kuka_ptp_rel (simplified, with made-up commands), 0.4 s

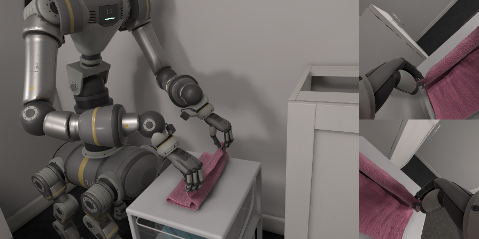R joints 39 37 -37 92 20 -55 34, 634 -224 686, 0 -1 -100, 100 5 0, 4, tips 13 31 105, 18 46 106, 3 47 105, -11 41 102, -23 42 92. L joints 39 6 -41 88 -10 -71 47, 614 6 685, 0 0 -100, -100 -5 0, 1, tips 13 -34 103, 17 -48 105, 3 -47 105, -11 -43 103, -23 -45 92. Torso joints 186. Camera 1005 -783 1152, -53 76 -37, 84 53 -12

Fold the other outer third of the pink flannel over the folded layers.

R: PTP_REL {A1 -6.61, A2 1.62, A3 0.81, A4 3.49, A5 -3.87, A6 2.55, A7 3.04}
R: GRIP(0.8)
L: PTP_REL {A1 -5.57, A2 1.09, A3 -1.62, A4 2.85, A5 -3.89, A6 1.43, A7 2.82}
L: GRIP(0.0)
